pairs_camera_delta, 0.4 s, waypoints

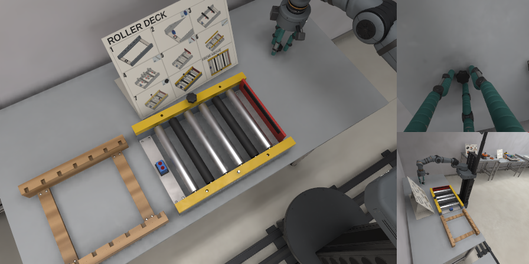R 306 -327 1146, -5 39 92, -59 73 -34, 45. Base. Camera 1783, 5 -39 -92

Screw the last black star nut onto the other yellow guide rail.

grip=-13 | base forward=+0 left=+0 turn_left=+0.0
